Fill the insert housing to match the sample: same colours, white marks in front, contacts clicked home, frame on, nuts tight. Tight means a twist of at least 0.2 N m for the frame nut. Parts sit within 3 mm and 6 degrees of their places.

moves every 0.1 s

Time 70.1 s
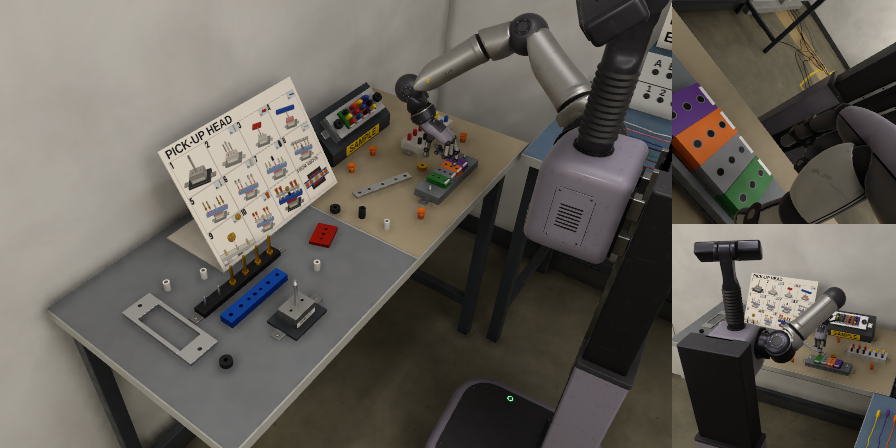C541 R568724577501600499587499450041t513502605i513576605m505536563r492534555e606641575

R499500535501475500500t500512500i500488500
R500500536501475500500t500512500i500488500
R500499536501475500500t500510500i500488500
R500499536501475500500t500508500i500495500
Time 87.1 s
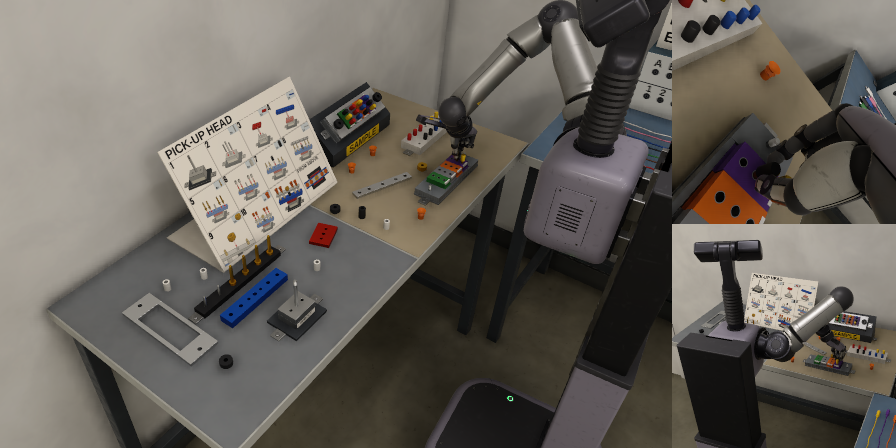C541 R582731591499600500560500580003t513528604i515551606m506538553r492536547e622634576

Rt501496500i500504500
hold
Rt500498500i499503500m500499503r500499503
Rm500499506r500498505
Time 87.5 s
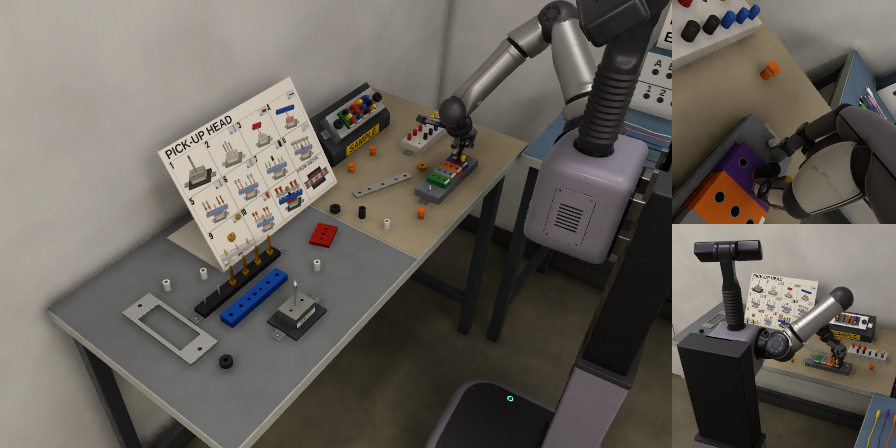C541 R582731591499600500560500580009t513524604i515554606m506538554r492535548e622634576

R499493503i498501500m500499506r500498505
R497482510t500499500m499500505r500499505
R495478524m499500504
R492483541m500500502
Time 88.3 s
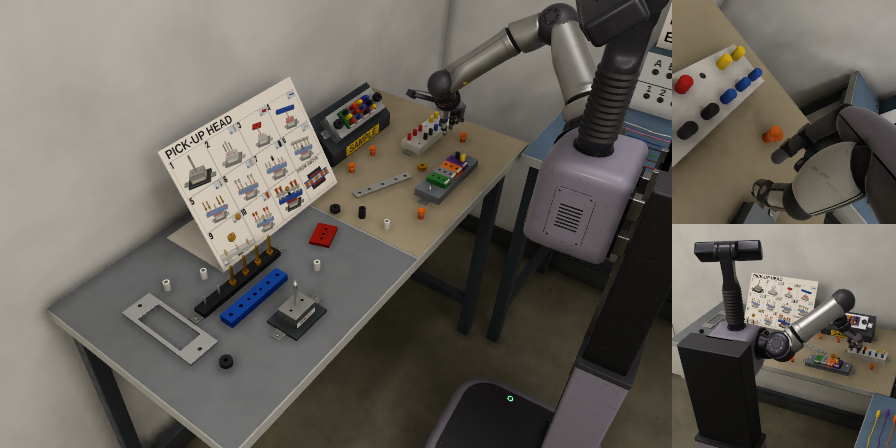C541 R577725616500600499560501580009t513524604i513556606m505536562r492533555e622637577

R488501563
R490505554
R492511539
R495518524
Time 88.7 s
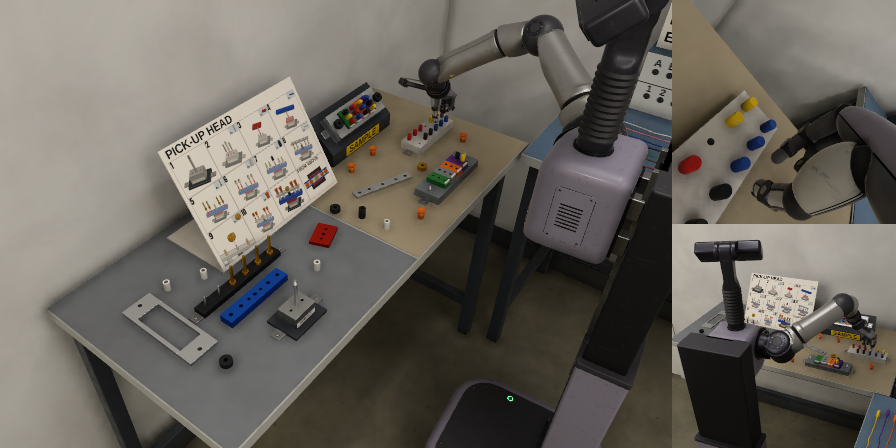C541 R574727633500600499560501580009t513524604i513556606m505536562r492533555e616644579

R497523512
R499525504
R500521501501500500500
R500514499
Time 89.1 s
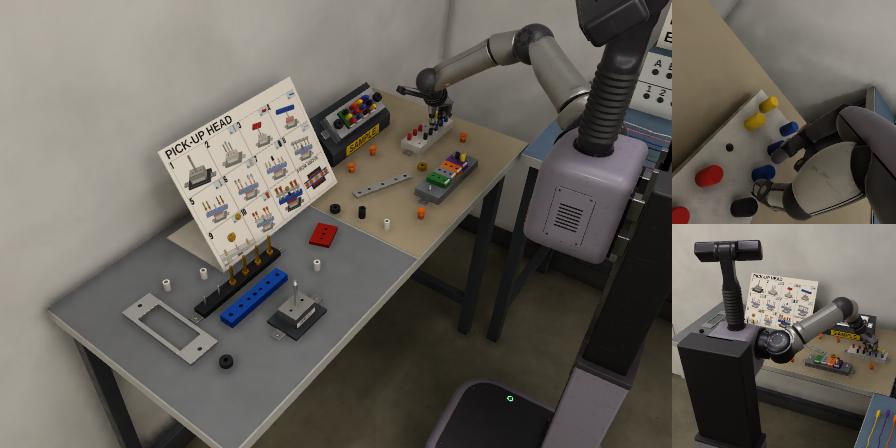C541 R573735635500600500560500580009t513524604i513556606m505536562r492533555e613649580

hold
hold
hold
hold
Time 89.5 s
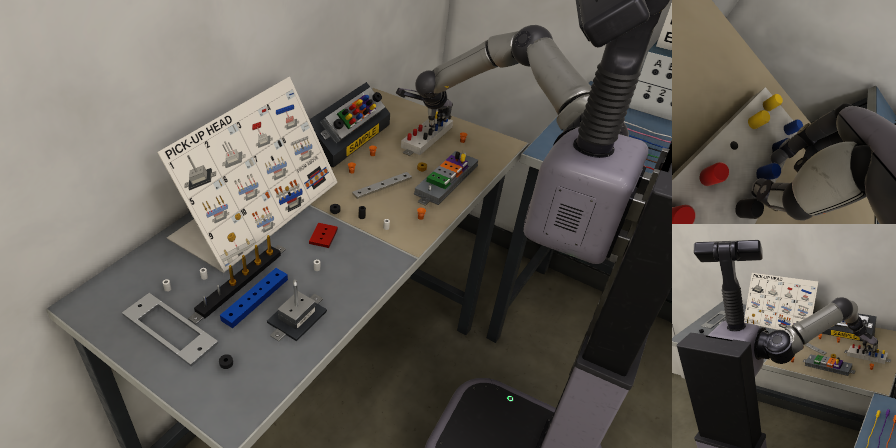C541 R573736635500600500560500580009t513524604i513555606m505536562r492533555e612650580

hold
Rt499499501
hold
hold
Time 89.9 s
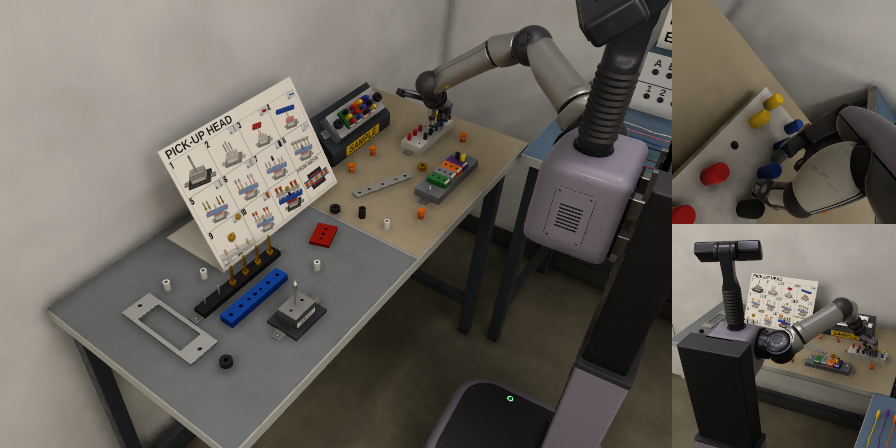C541 R573736635500600500560500580009t513524605i513555606m505536562r492533555e612650580

Ri500501499
Rt500505500i500495500
Rt500507500
hold
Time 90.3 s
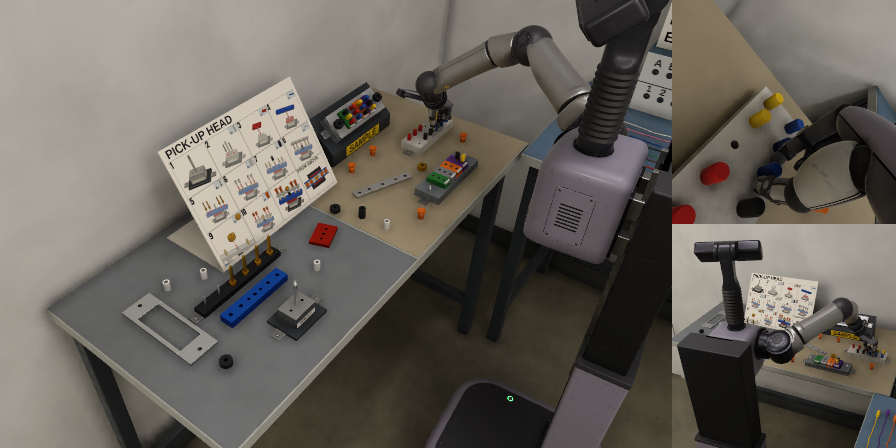C541 R573736635500600500560500580004t512527605i513552606m505536562r492533555e612650580

Rt500506500i501494500
Rt501504499i501495499
Rt501508497i502491497m500500498r500501498
R500496499m500500497r500500497
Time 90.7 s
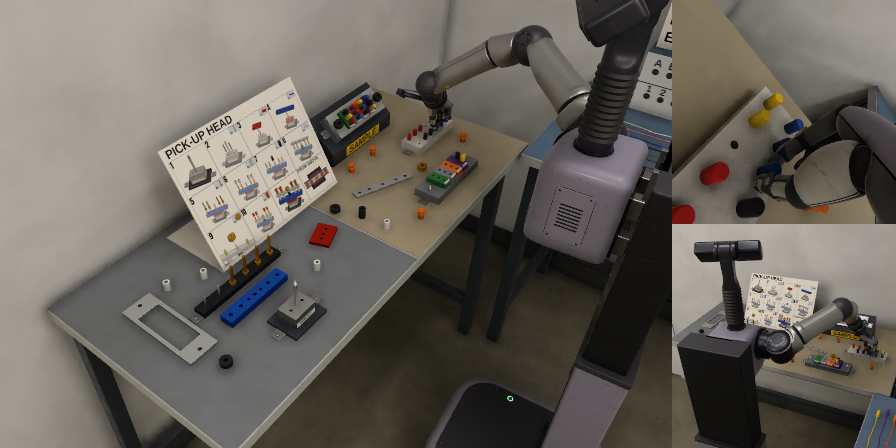C541 R573736635500600500560500580001t513529605i514549606m505536562r492534554e612650580

R500484499t500511497i501490497
R500469498t501511497m500500497r500500498
R501456494m500500497r500500498
R502451487
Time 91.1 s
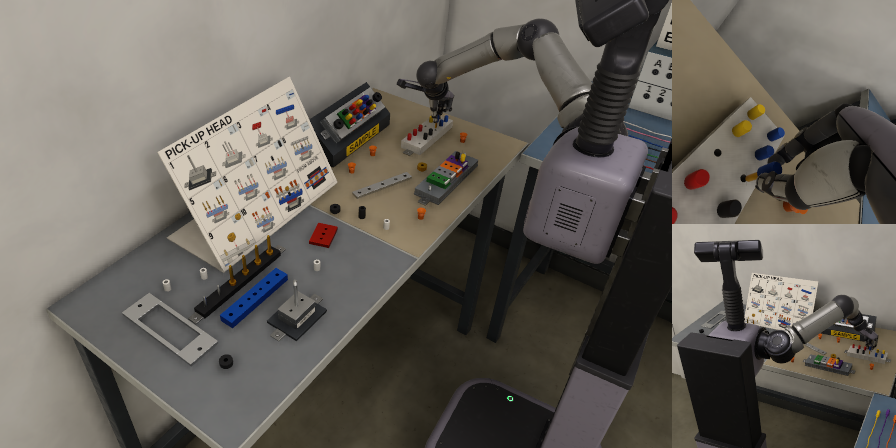C541 R573729635500600500560500580001t512530605i513550606m505537558r492534552e615646580

R504460470t501510497m500500497r500500498
R506473453
R507486439
R508493432m500501498r500501499
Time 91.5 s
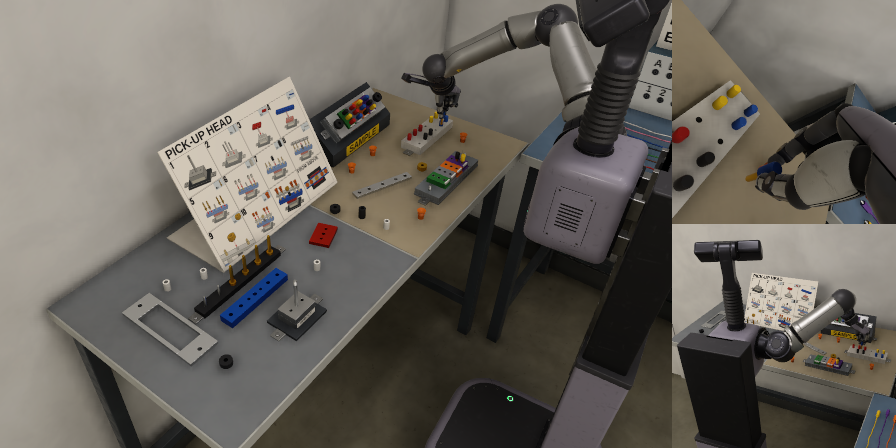C541 R575718620499600500560500580001t513530605i513550606m505537556r492534550e622637577

R509497429
R509500430
R508505439
R506512452
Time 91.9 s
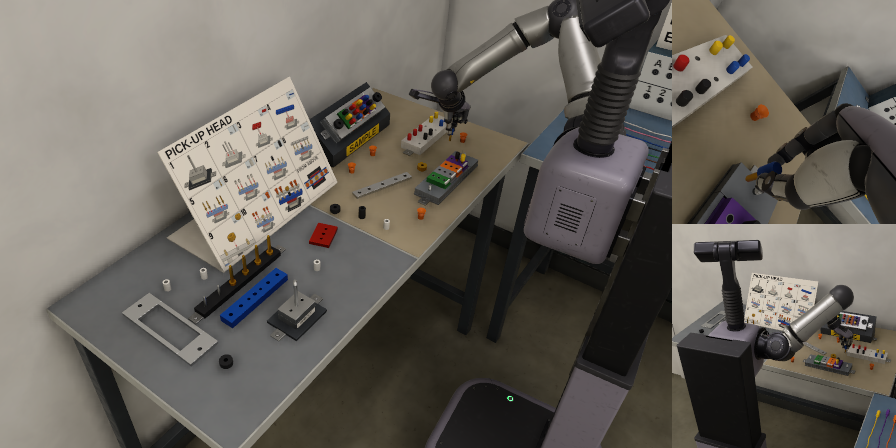C541 R578719600499600501560500580001t513530605i513550606m505538554r492535549e625631575

R504520469
R502524483
R501519493
R500511497
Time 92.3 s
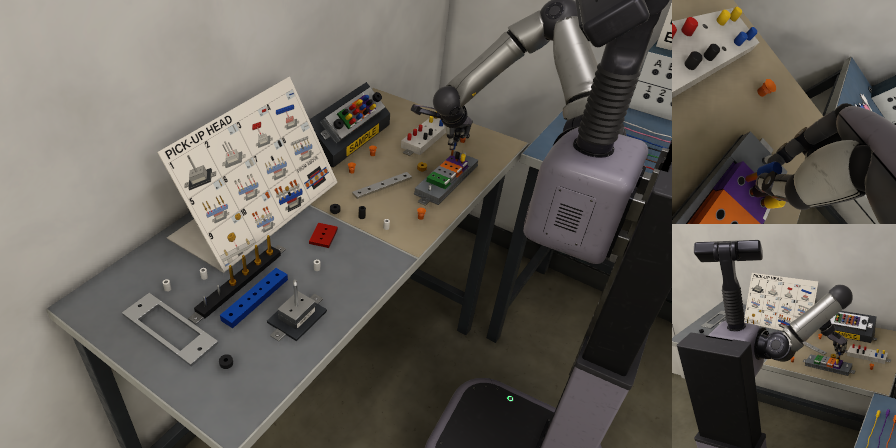C541 R579725594500600500560500580001t513530605i513550606m505538554r492535549e622632575

hold
hold
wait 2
R500500499
R500502500
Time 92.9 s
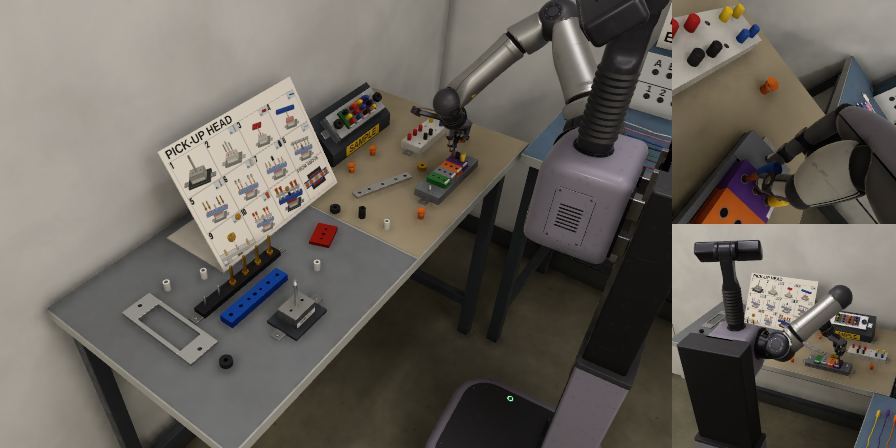C541 R579726594500600500560500580001t513530605i513550606m505538554r492535549e621633575

R500505500
R500508499
R500507499
hold
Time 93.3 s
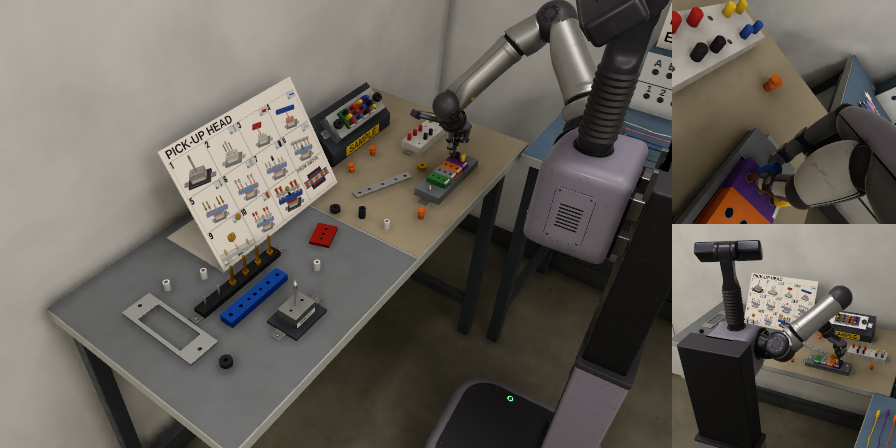C541 R579729594500600500560500580001t513530605i513550606m505538554r492535549e620634576

hold
hold
hold
R500501498t502514496i503486495r500501499
R500504498t502518494i503482493
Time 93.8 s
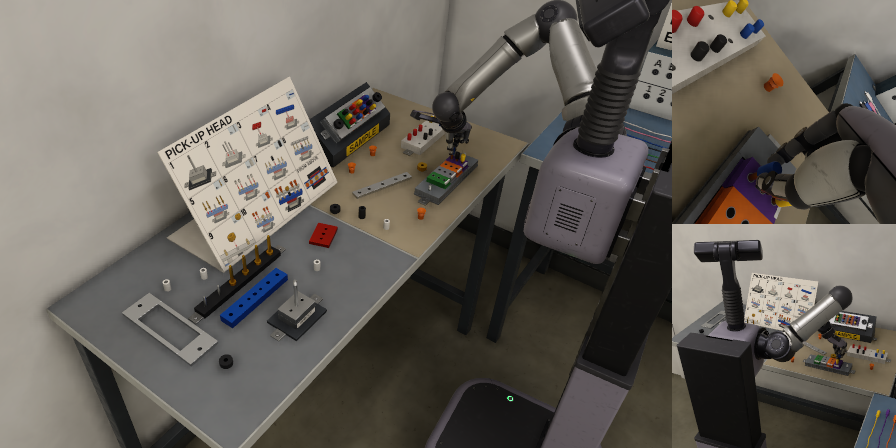C541 R579729594500600500560500580001t513530605i513550606m505538554r492535549e620634576

R500506498i503481492m500500499r500501499
R500507498r500501499
R499507499
hold
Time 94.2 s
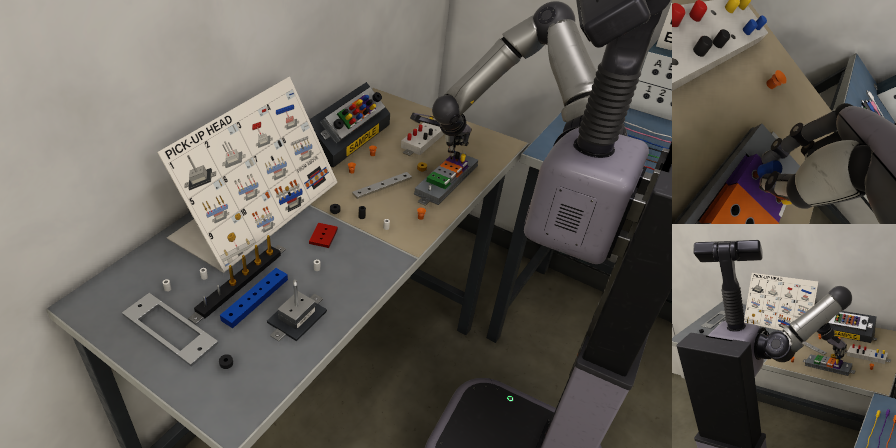C541 R579731594500600500560500580000t509532604i520547606m505538553r492537547e619635576

Rt506517494i497482492m500500499
R500500499t507512496i497484493
Rt504504499i499496498m500500501
Rt502499500i501502500m500500501
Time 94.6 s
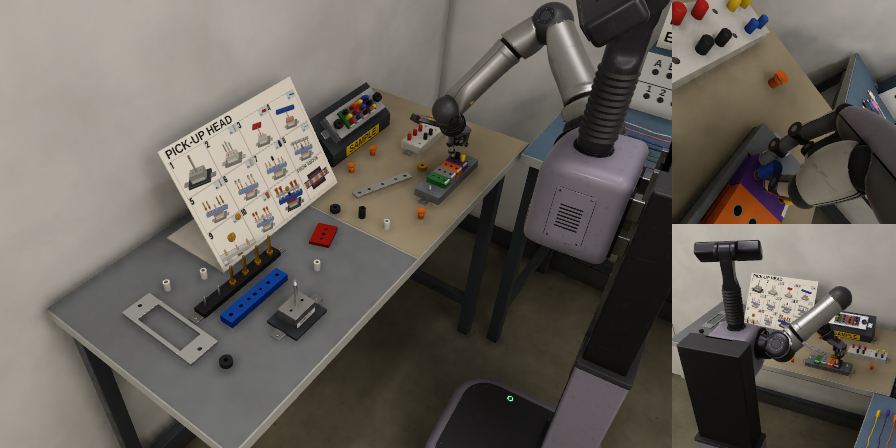C541 R579731594500600500560500580000t507532604i521546605m505538553r492537547e619635576

R500498499t502497500i500504500
Rt502496500i500504500
Rt501495500i500504500
R500499499t502493500i497507500m500499504r500498503
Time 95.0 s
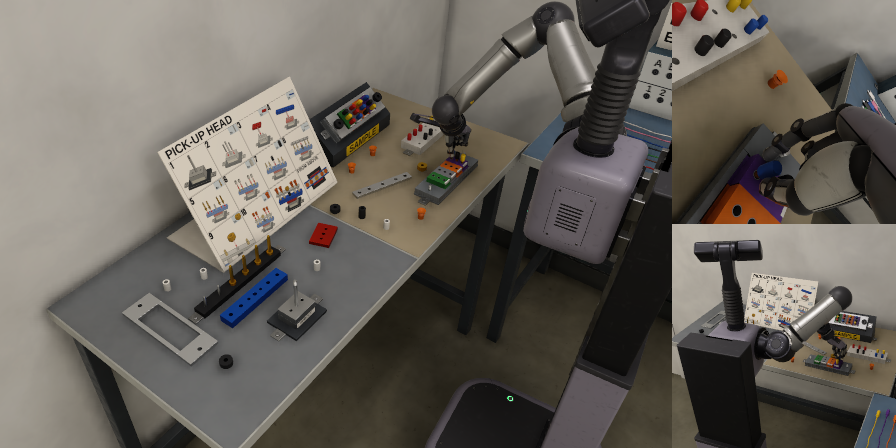C541 R579731594500600500560500580004t509528604i521552606m505538554r492537547e619635576

Rt503495500i495504500m500500505r500499504
Ri494502500m500500505r500499504
R498493502t502499500m500500505r500499505
R495482508m500499504
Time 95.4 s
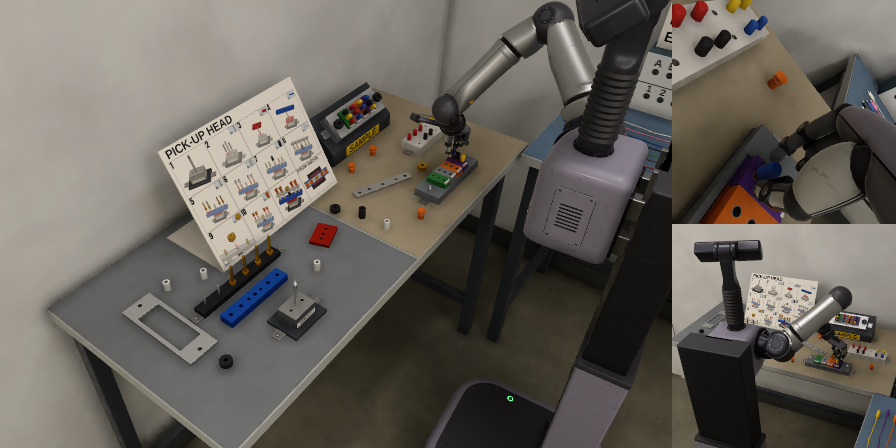C541 R579731594500600500560500580010t511524604i515555606m505537559r492535552e619635576

R489477521i498500500r500499503
R481482538
R475490551
R471496559
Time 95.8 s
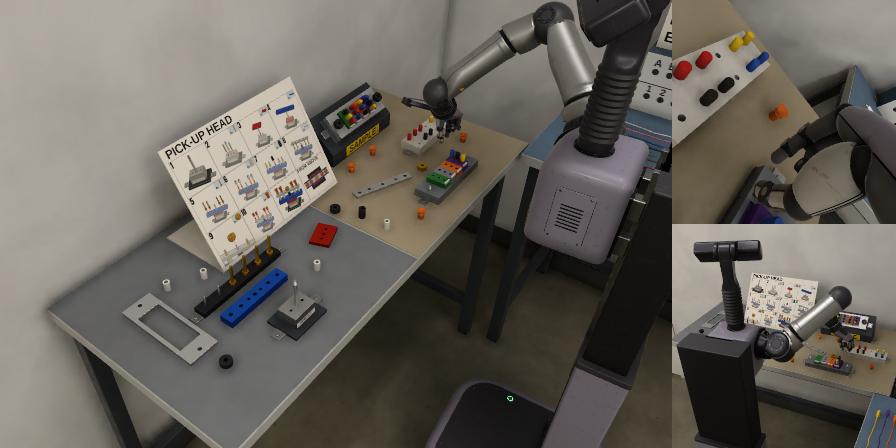C541 R573725606500600500560500580009t512524604i513555606m505536562r492534555e618635576

R472501556
R476505548
R483512535
R490518521
